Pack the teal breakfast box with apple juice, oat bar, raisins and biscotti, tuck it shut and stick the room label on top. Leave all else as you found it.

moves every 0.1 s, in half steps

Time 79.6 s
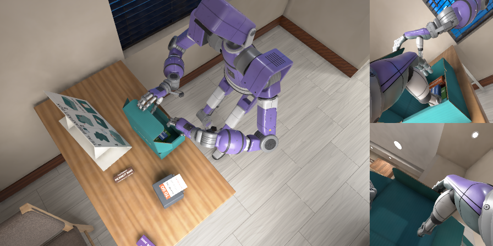C562 R465761407446545429473410465096t515488623i521603625m504603625r488603622e500772524 L501785395456587521565547441065t515493624i521414626m504413626r487413621e607770372

R503542517528500479500r500503500
R495538506527500480500i499497501m500498501r500504500
R491532498522500484500i499498501m500499501
R492522497517500487500i499499500 Lt501504501
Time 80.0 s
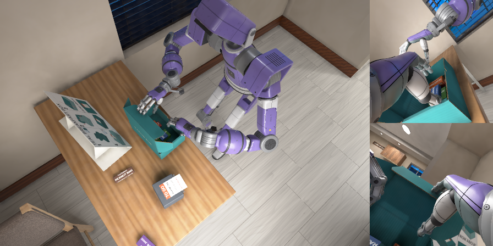C562 R465768409452561437463421451096t515488623i521602626m505606626r487607622e494767527 L501785395456587521565547441065t515493624i521414626m504413626r487413621e607770372

R495512496i499500500m499498500
Ri500501499
Ri500504499
Ri500505498m499496501
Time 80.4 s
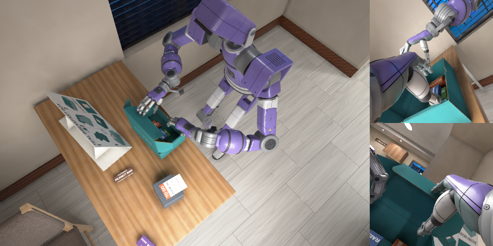C562 R465769409453564439462423449096t515488623i520601626m504607625r487607622e492766526 L501784395456587520565547441065t515493625i521414626m504413626r487413621e607770372

Ri501506498
Rm499495501 Lt501505499
R498502499
hold
Ri500502499
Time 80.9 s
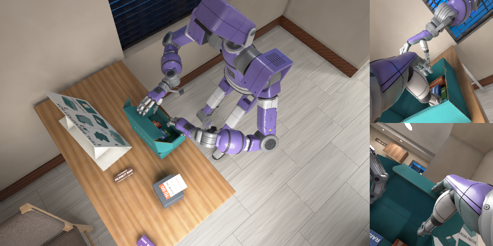C562 R465769409453564439462423449096t515488623i521604625m504607625r487607622e492766526 L501784395456587520565547441065t515493624i521414626m504413626r487413621e607770372

Rm499494501
hold
R503498502t500511502i500497501m500493501r500495500 L500500500
R512486511t500516502i500492500m500488500r500490500 L500482500
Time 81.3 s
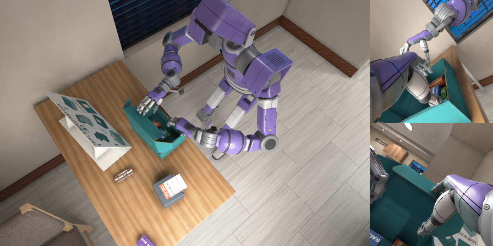C562 R465769409453564439462423449096t515490623i521602626m504607625r487606622e492766526 L501784395456587521565547441066t515494624i521414626m504413626r487413621e607770372

R524474525t500517501i500491500m500487500r500489499e493482522 L500458500502498501500
R530466540i500491499m500488500r500490499 L501434498507494500500t500499500
R525472558i500492500m500488501r500490500 L502418497514490501500t499497500
R502494576t500505500i500498500m500497500 L505404494520484500500t499496500
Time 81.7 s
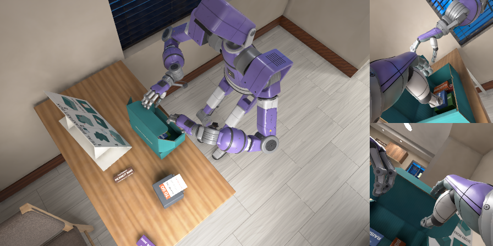C562 R470764417453564439461423449071t515506624i521591625m504593625r488592621e492761534 L501773394455586523567550446068t516496624i521414626m504413626r487413621e607768369

R478512591t499500500i500496500m500494500 L505392489524478501500
R461518598501502498500m500495500r500498500e501392593 L505394484530472500500
R456508584506502499500t500498500 L504408481533472499500
R462492549508500499500m500499500 L503440480528476499500
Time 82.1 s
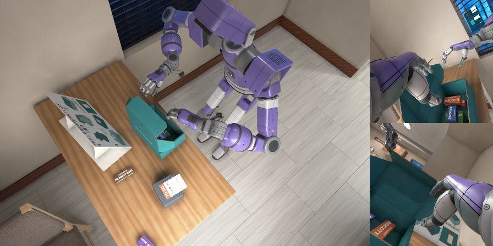C562 R463766436453565440460424448065t515507624i521587625m504587625r488588622e492741552 L502751392450581531575558470065t515494624i521414626m504413626r487413621e606764366

R467478518508502499500 L500468480522480497500e497510510
R468472506510502497500 L497480480518484499500e459556556
R468472506510502497500 L499478482518484499500e409590607
R466474505511498495500 L498484476520482497500e386584622
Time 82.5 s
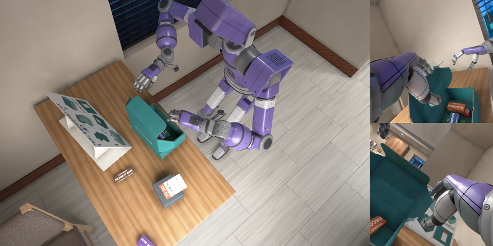C562 R457761439454570445459429443066t515507624i521587625m504587625r488587622e487728553 L502745388447576536579561489065t515493624i521414626m504413626r487413621e598774376

R466476495513488489500 L492490467515484493500e394544591
R466478485515480486500 L488496459512484491500e409514557
R464476481515476483500 L484494454510484493500e419500540
R466478482515478483500 L484498458508488493500e437492518
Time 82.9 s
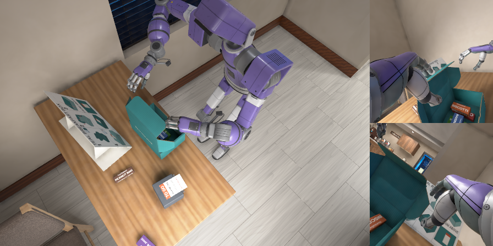C562 R450757437467579448460439432066t515507624i521587625m504587625r488587622e483719552 L500743380445575538582557504065t515493624i521414626m504413626r487413621e579779391

R469478482512482484500 L483502463502494491500
R469478477511482485500 L483504463494498491500e490482466
R469478477509482487500 L482504460492498491500e501478458
R469480477509484487500 L481506461493498492500
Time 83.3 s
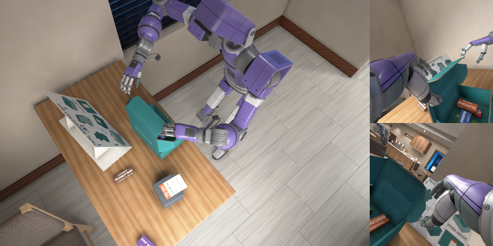C562 R444752433482586451464448422066t515507624i521587625m504587625r488587622e479720548 L496743372449578535585552506065t515493624i521414626m504413626r487413621e575776386

R468482476512482487500 L480508463493498490500
R463482470516474482500 L472518457489500487500
R458478462519468477500 L464528448485500487500
R460486456514460478500 L464534458485500489500
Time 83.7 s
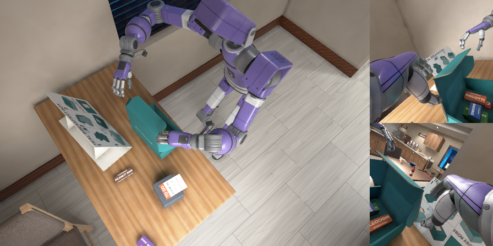C562 R437749427501591460472461412066t515506624i521587625m504587625r488587622e471725535 L491747363456585529589545503065t515493624i521414626m504413626r487413621e572771379

R466502452500456483500 L474532481488502493500
R480518460488462489500 L484524498490504497500
R493524475485474494500 L493512502
R501522488488486499500
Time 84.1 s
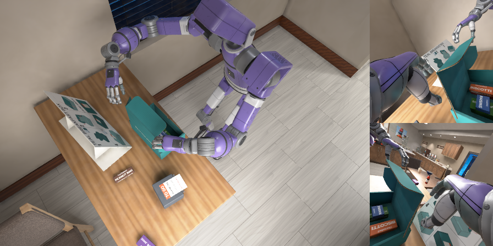C562 R433750419519589459491460409066t515506624i521587625m504587625r488587622e466733518 L487752360459588524591542498065t515493624i521414626m504413626r487413621e571770378

hold
R500504500500498500500
hold
hold
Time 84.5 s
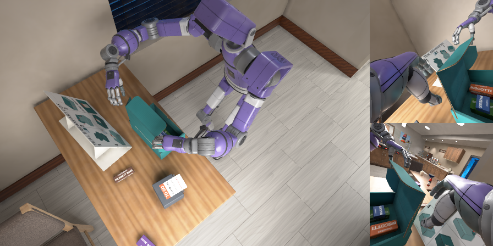C562 R433752419522588458495458410066t515506624i521587625m504587625r488587622e466734517 L487752360459588524590543498065t515493624i521414626m504413626r487413621e571770378

hold
R505512494t500499500i500501500m500501500r500502500 L495514504t500502500i500498500m500499500r500498500
R509526487499502502500 L490528507
R515536483 L485536514
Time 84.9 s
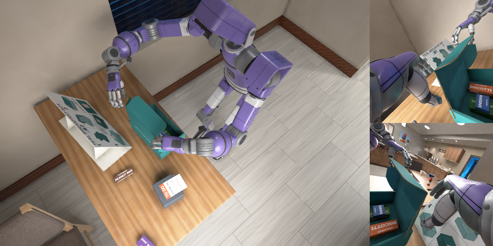C562 R434756417521588457495457410067t515506624i521588625m504588625r487589622e466735517 L486756361459588524590543498068t515495624i521412626m504412626r487411621e572771379

R520530483t500499500i500501500m500501500 L486530519
R530520483 L486520529
R537510483 L487508538499500502500
R540504482499500502500 L486502542
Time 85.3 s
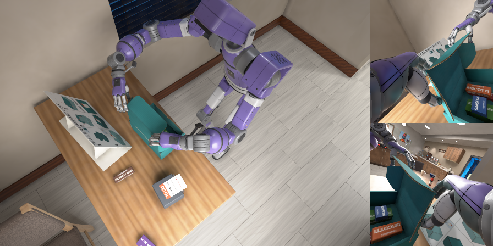C562 R441759413520588457495457410069t515505624i521589625m504589625r487589622e468738518 L483759367459588524590543498069t514496624i521412626m504412626r487411621e572774384

R541504481 L485504541499500502500
R541506485498500503500 L490508540498500503500t501498501
R539510494495500504500 L500512537496500505500
R536516509494500505500 L513516537494500508500
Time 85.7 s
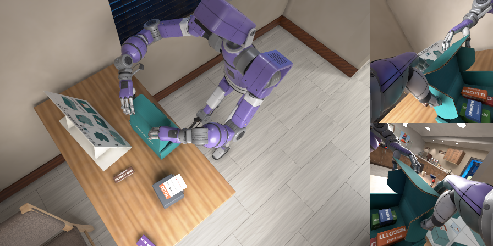C562 R449761411518587455496455411071t514503624i521589625m504589625r487589622e469739520 L482761375457587522589545497070t514497624i521412626m504412626r487411621e572777389

R535520520492500507500t501503501i500499500 L522520534492500507500t502497501
R531524525491500508500 L529526529492500507500t502497500i500501500m500501500r500504500
R529528524491500508500 L527528527494500508500t502493500i500504500m500502500r500506500
R527534525492500507500t503502500 L525532523493500510500t502489500i500507500m500504500
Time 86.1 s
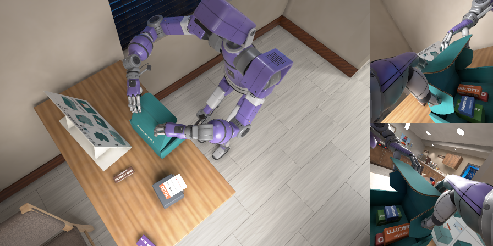C562 R455766416513586450499450413069t514505625i521589625m504589625r487589622e473740528 L487766381452586517586550494066t514493625i521412625m504413626r487415621e580782396

R523534522492500507500t502502500i500498500m500499500r500495500e518502533 L523534522493500510500t501492500i500506500e551518528
R522536521491500508500t501506500i500495500m500498500r500494500 L522538521491500508500m500503500r500503500e565514513
R521538518491500508500t501507500i500494500m500497500 L521540518491500508500t500497500i500505500m500503500r500504500e568508505
R517540517491498508500t501506500m500497500r500497500 L519540514491502508500t500499500i500504500r500504500e562506511
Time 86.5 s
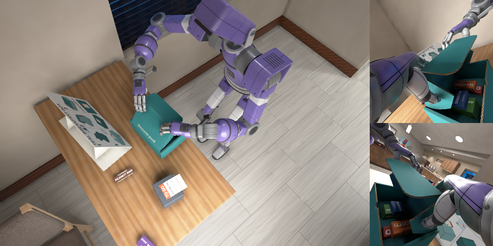C562 R459773420508583445502445417064t514508625i521586625m504586625r488584622e477741535 L491773385446583512583555491059t514490625i521415625m504417626r487419621e592785400

R513542519493498510500t501504500r500497500 L520542510491502508500i501503500m500501500e553506522
R507538518494500508500t501502500m500498500r500496500 L515538506494500508500t500501500e542504524
R505532514495500506500t501501500i500498500 L513534502495500506500i500501500m500499500
R502520507t501500500 L507522500
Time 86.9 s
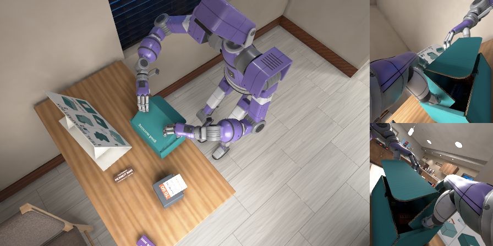C562 R460780423503581441505441419062t514508624i521586625m504584625r488580622e482746538 L495780386442581509580559488060t513491625i521415625m504417626r487421621e602786404

R500508503499500502500t501500500 Lt501500500
Rt501500500 Li500501500
Ri500499500m500501500 L500500500
hold
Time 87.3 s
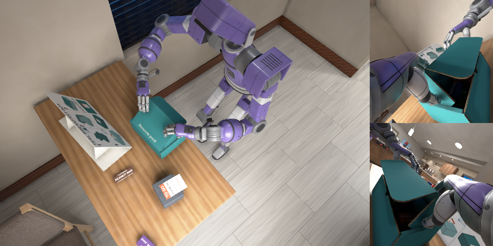C562 R460780423503581441505441419063t514507624i521586625m504584625r488580622e483746538 L495780386442581508580559488061t513492624i521415625m504417626r487421621e603786404

R499494504t501500500 Lt501500500
R499480514t500501500i500499500m500499500
R498464526t500499500i500501500m500501500r500501500
R498452533500498500500t500495500i500505500m500505500r500509500
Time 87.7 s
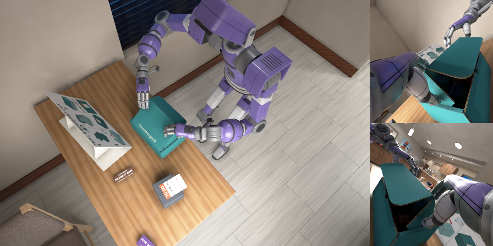C562 R460775427503581441505441419063t514507624i521586625m504585625r488580622e483743541 L495780385442581509580559488062t513492624i521415625m504417626r487421621e603786404

R501444528506490499500t500489500i500511500m500511500r500517500
R509444512517472497500t501485500i500514500m500515500r500517499
R521448488528460499500i500509501m500512500r500513499
R536458464539458501500i500505501r500508500
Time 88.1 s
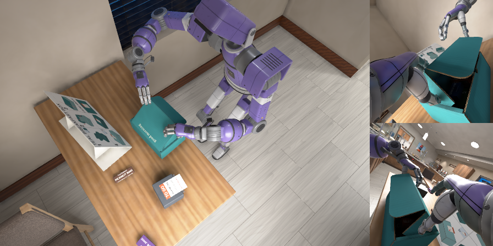C562 R463765428514588455522453415094t515492624i521600626m504600626r487599621e478737539 L495780385442581508580559488062t513493624i521415625m504417626r487421621e603786404

R546472454545474503500i500502500
R548482451544504505500 Lt502499500
R546496454540534507500
R541506458534548508500
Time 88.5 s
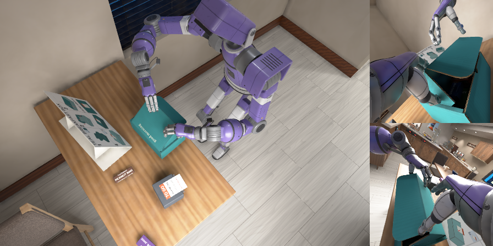C562 R473763420510598483517481403095t515492624i521602626m504601625r488602622e469735525 L495780386442581508580559488062t513493624i521415625m504417626r487421621e603786404

R534514463530554507500
R522520474525558503500
R513524482520560503500
R505528489517560500500
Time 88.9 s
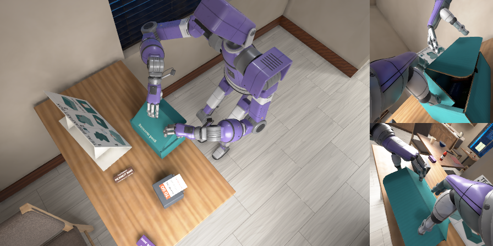C562 R477767415503600498477499403095t515492624i521602626m504601625r488602622e466737513 L495780386442581508580559488062t514492624i521415625m504417626r487421621e603786404

R503530492516558499500
R501530496514554498500
R501524498513542499500
R501516498507526500500
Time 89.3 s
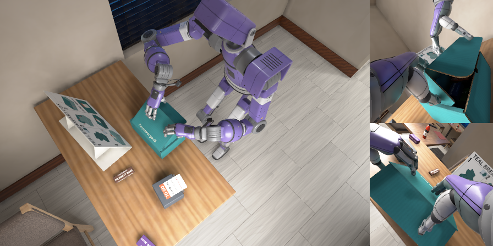C562 R477773415505600506446508416095t515492624i521602626m504601625r488602622e466742503 L495780385442581508580559488062t514492624i521415625m504417626r487421621e603786404

R500508500504514501500
R500506500
hold
hold
hold
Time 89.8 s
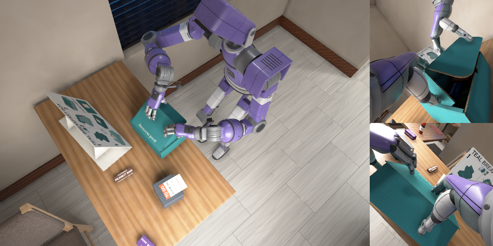C562 R477774415505600507442509419095t515492624i521602626m504601625r488602622e467743501 L495780385442581509580559488062t514492624i521415625m504417626r487421621e603786404

R500500500496500502500t500505500i500498500m500495500r500496500 Lt501500500
R498502499494500505500t500511500i500492500m500490500r500490500 Lt501500500i500501500
R497504500490500507500t500512500i500491500m500488500r500489500 Lt500501500i500499500m500499500r500499500
R497506500487500508500t500499500m500488500r500489500 Lt500502500i500498500m500498500r500498500
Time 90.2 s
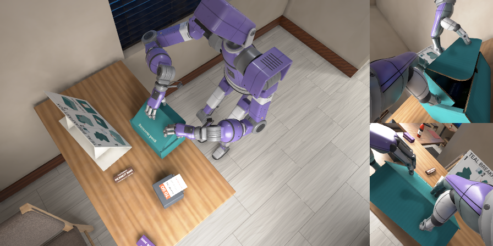C562 R477774415501600502442502419077t515500624i521593626m504591625r488592622e467744503 L495780385442581509580559488063t514493624i521414625m504417626r487421621e603786404

R498508499485500511500i500507499m500488500r500489500 Lt500503500i500497500m500497500r500497500
R497508498483500513500t500510501i500501501m500501500r500499500e507506528 Lt500503500i500497500m500496500r500496500
R497510498482500514500t500515501m500505500e507506530 Lt500504500i500496500m500496500r500496500
R496510499482500511500t500513500i500495500m500505499 Lt501502500m500495500r500492500
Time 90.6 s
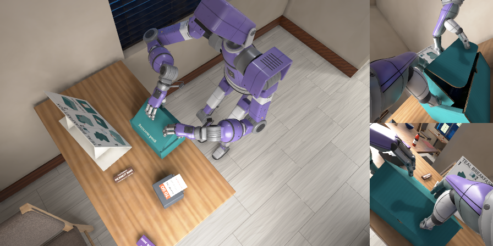C562 R476775414492599490443488419073t515505625i521595627m504590626r488589622e469745508 L495780386442581509580559488071t513497624i521410625m504412626r487416621e603785404

R497508498486500509500 Li500499500m500497500r500493500
R497506498488500509500t501503500i500499500m500499500r500499500
R498504499t501505500i500497500m500497500r500497500 Lr500498500
hold
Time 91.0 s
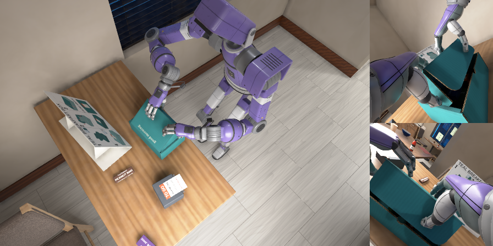C562 R475776413488598484443480420067t515508625i521591626m504588625r488588622e470747512 L495780386442581509580559488073t514497624i521409625m504410626r487410621e603785404

Rm500497500
R500500500t500505500i500498500m500497500r500498500
R500502500499500502500r500498500 L503496500
R500510500492500504500t500506500i500497500r500498500 L511484498
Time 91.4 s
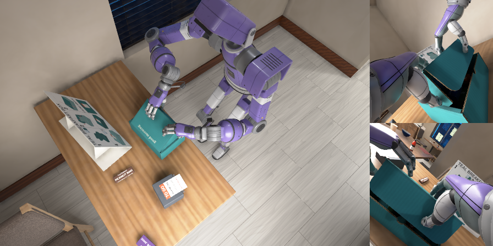C562 R475776413487598483444479420064t515509625i521590626m504586625r488586622e470747512 L495780386442581509580559488073t514497624i521410625m504410626r487410621e603785404

R502518504487500508500r500498500 L520472497
R507524508485500511500t501506500m500497500 L528460496
R508526509483500513500i500498500r500498500 L534460488501498498500
R508528509483500513500i500497500m500497500 L533480472504490498500t501499500
